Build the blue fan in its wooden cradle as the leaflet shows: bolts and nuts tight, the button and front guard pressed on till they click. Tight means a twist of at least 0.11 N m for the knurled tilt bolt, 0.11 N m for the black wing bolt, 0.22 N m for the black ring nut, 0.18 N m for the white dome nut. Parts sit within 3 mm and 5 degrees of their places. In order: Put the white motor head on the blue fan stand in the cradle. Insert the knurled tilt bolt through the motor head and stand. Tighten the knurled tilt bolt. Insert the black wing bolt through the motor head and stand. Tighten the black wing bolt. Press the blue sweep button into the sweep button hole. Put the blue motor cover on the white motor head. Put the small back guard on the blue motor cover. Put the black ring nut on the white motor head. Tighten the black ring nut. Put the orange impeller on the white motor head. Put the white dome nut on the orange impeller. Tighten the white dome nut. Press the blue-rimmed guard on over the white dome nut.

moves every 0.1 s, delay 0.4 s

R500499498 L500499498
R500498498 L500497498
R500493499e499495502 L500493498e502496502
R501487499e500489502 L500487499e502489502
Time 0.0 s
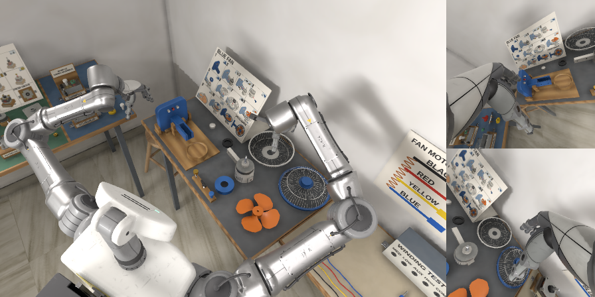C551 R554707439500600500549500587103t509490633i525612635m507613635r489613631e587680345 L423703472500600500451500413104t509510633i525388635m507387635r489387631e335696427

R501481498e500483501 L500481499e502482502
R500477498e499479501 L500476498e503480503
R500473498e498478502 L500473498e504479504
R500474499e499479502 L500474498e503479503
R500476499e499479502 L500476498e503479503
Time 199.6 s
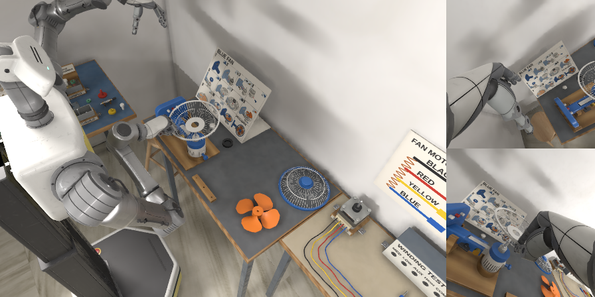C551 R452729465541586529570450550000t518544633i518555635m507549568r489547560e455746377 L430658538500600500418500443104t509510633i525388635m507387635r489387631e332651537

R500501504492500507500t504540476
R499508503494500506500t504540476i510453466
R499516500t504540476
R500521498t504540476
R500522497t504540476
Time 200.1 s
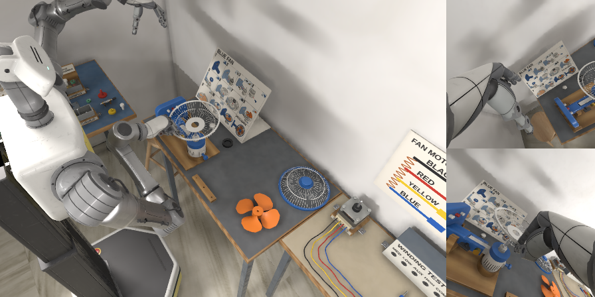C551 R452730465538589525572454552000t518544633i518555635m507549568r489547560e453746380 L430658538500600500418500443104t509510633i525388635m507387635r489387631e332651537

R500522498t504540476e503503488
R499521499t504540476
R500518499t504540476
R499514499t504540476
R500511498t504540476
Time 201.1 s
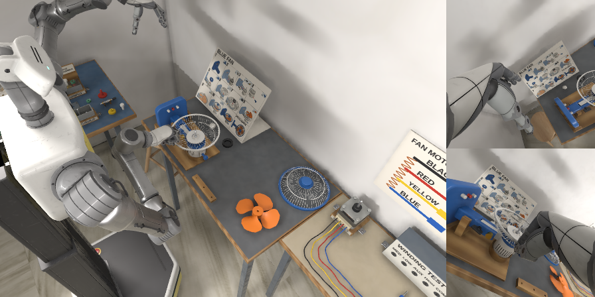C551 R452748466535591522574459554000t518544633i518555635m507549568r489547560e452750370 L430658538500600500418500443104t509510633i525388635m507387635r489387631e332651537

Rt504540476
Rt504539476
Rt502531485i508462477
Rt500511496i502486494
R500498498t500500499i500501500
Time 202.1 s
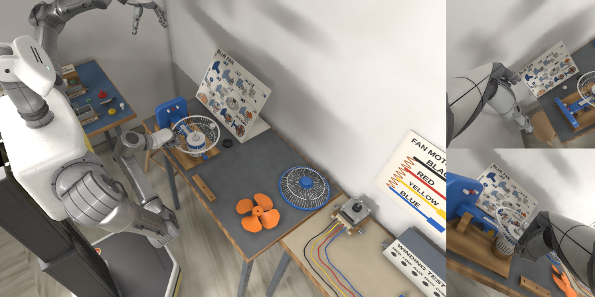C551 R452750466535591522574459554000t517542633i518557636m507549568r489547560e451750369 L430658538500600500418500443104t509510633i525388635m507387635r489387631e332651537

R502477499499499500500t499496501i499507499m500499505r500498505e506494512
R512469505498493501500t499495501i499507500m500499504r500498507e516490514
R524466512497486503500t499494501i499506501m500497505r500498506e529486512
R533471516495478504500t498491501i499508501m500498505r500499505e542482505
R536478517494471504500t498489500i499510500r500499503e553476497
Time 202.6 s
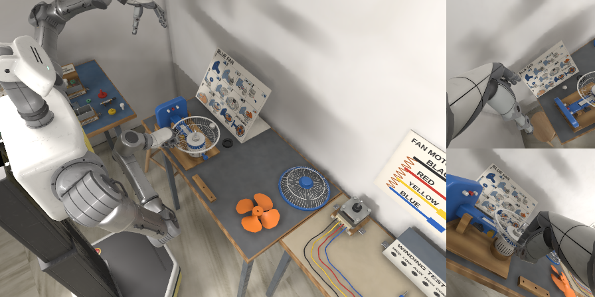C551 R452747466535591522574459554001t517538633i518562635m507548569r489546562e452749372 L430658538500600500418500443104t509510633i525388635m507387635r489387631e332651537

R536484517493468505500t498488500i500511500m500500502r500500502e563468491
R535486517494468505500t498488500i500512500m500500502e562463490
R538489519494469505500t498489500i500511500r500500501
R543495522494470505500t498489500i500511500m500502503
R545503524494470504500t499493500
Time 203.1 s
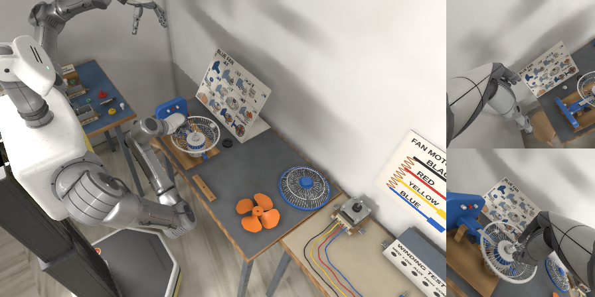C551 R465734473521595523552469580017t515526634i516574635m507546577r489543570e475738373 L430658538500600500418500443104t509510633i525388635m507387635r489387631e332651537

R546510524493470501500t500497500
R542516521493470500500
R537520519493469500500
R534524518492469500500
R533528518493470499500
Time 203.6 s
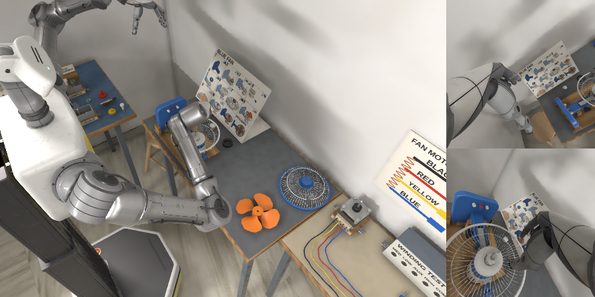C551 R485733485504599516503484599041t512511634i516590635m507547580r489543571e500716372 L430658538500600500418500443104t509510633i525388635m507387635r489387631e331651537

R529537516495475499500
R525546514496483499500
R517549508498491499500
R509545502
R503532498e487506514
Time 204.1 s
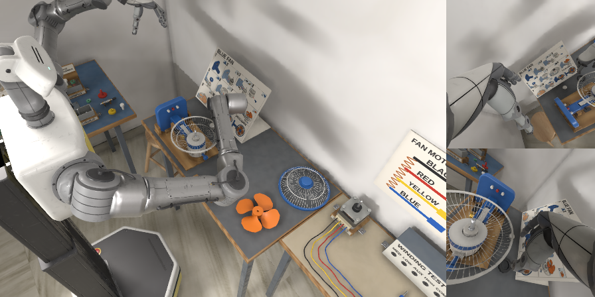C551 R503746495500600502451498587042t512511634i516590635m507547580r489543571e505697389 L430658538500600500418500443104t509510633i525388635m507387635r489387631e331651537

R500519498
R500508498
hold
hold
hold
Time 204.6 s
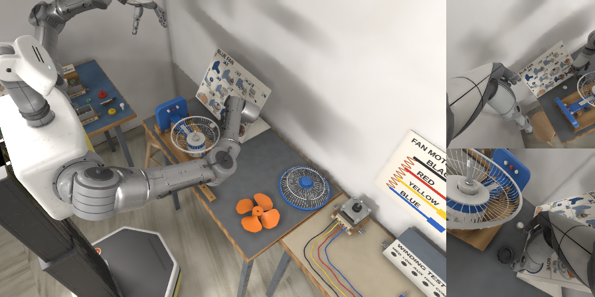C551 R510767498500600499441500581042t512511634i516590635m507547580r489543571e497699400 L430658538500600500418500443104t509510633i525388635m507387635r489387631e331650537

hold
R499508498
R499518498
R499526498
R499527498
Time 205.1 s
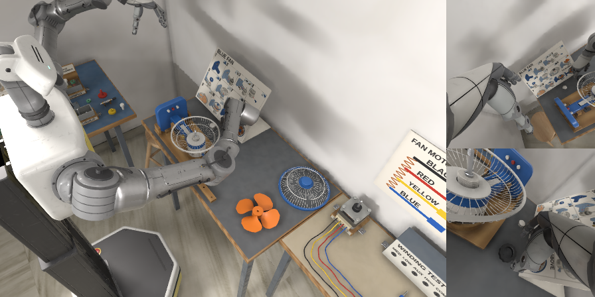C551 R510769498500600500441501581042t512511634i516590635m507547580r489543571e496699400 L430658538500600500418500443104t509510633i525388635m507387635r489387631e331650537

R499522497
R499514497
R499506498
hold
hold
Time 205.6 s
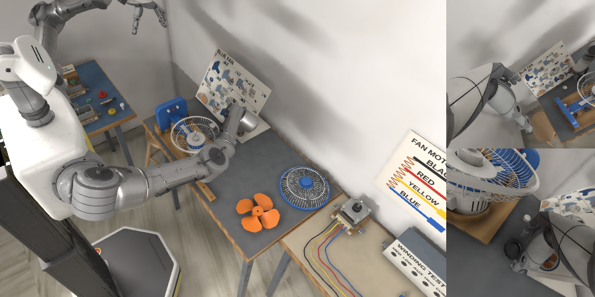C551 R510781498500600500441500581042t512511634i516590635m507547580r489543571e490702406 L430658539500600500418500443104t509510633i525388635m507387635r489387631e331650537

Ri500498500
Rt501504500i500495500
Rt501507500i500491500
Rt502509500i500489500
Rt501508500i500495500
Rt501507500i500495500
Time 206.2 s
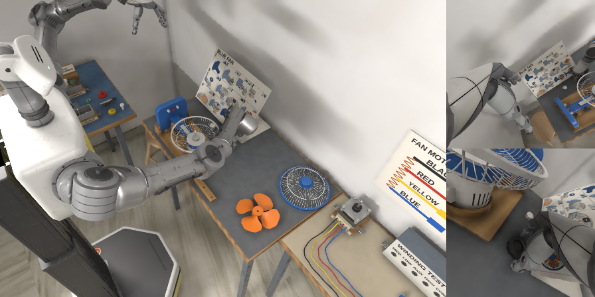C551 R510783499500600500441500581040t512512634i516589635m507547580r489543571e488702408 L430658538500600500418500443104t509510633i525388635m507387635r489387631e331650537

Rt499499499i500495499
Rt499505499i501487498m500500497r500500497
Rt500513497i502481496
Rt500517497m500500496r500500497
Rt501520496i502482496m500500497r500500497
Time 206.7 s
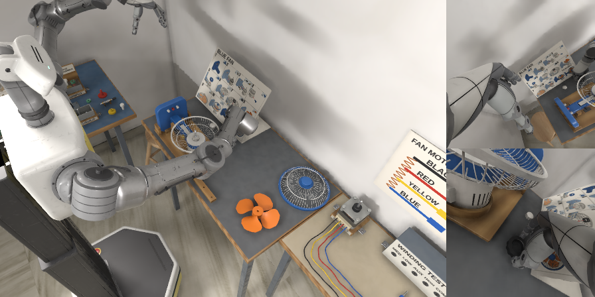C551 R510783498500600500441500581030t513519634i516583636m507547580r489543571e488702408 L430658538500600500418500443104t509510633i525388635m507387635r489387631e331650537

Rt501519497m500500497r500500497
Rt501519497m500500497r500500497
Rt501519497m500500497r500501497
Rt501519497m500500497r500501497
R498497497t501519497m500500497r500501497
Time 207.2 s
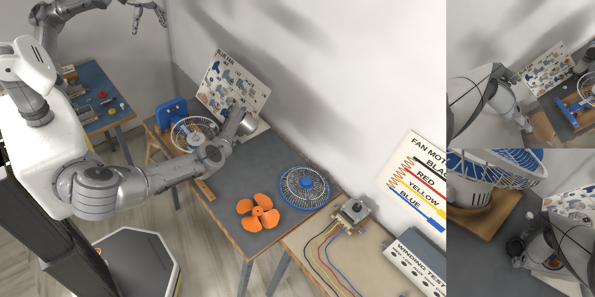C551 R510783498500600500441500581028t513518634i516579635m507547575r489544566e488702408 L430658538500600500418500443104t509510633i525388635m507387635r489387631e331650537

R499488497t501519497m500500497r500501497
R499476497t501519497m500500497
R499461497t501519496m500501498r500501499
R498450498t501519496m500501498r500501499e522486483
R499441498501500501500t501519496e523479487
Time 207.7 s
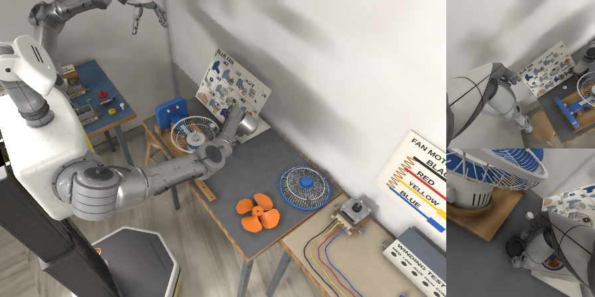C551 R510781498500600500441501581028t513518634i516579635m507548570r489545562e489703406 L430658539500600500418500443104t509510633i525388635m507387635r489387631e331650537

R498437498t501519497e521475490
R490437494500495501500t501519497
R479442490500489501500t500519497
R466452483500483501500t500519497
R456464479499478501500t500519497
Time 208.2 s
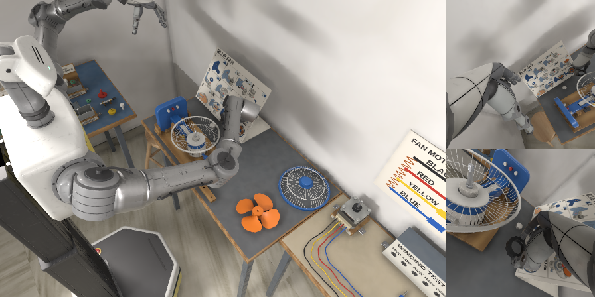C551 R510756498501600500442500581029t513519634i516579635m507549567r489546560e502695396 L430658538500600500418500443104t509510633i525388635m507387635r489387631e331650537

R451480476499473501500t500519496
R450493477499470501500t500519496
R451502477499469501500t500519496e495502508
R454507479499472501500t500519497e493504509
R468519484499482501500t500519497e492510506
